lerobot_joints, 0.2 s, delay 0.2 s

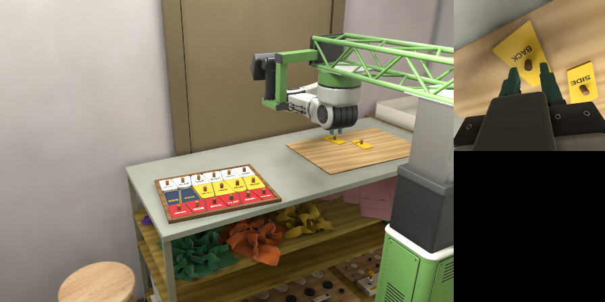R joints 6 81 86 64 -80 -90 -54, 780 -393 58, 0 0 -100, -27 -96 0, 33. Torso joints 365. Base. Camera -678 875 762, 84 -38 -39, -42 -91 -3
{"j1.pos": 6.0, "j2.pos": 81.0, "j3.pos": 85.9, "j4.pos": 63.9, "j5.pos": -80.1, "j6.pos": -89.6, "j7.pos": -53.7, "grip.pos": 35, "t1.pos": 365.4, "forward.pos": 0.0, "left.pos": 0.0, "turn_left.pos": 0.0}

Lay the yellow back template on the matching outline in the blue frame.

{"j1.pos": 6.0, "j2.pos": 79.2, "j3.pos": 86.4, "j4.pos": 63.1, "j5.pos": -78.7, "j6.pos": -88.2, "j7.pos": -53.2, "grip.pos": 35, "t1.pos": 365.4, "forward.pos": -0.1, "left.pos": 0.1, "turn_left.pos": 0.0}
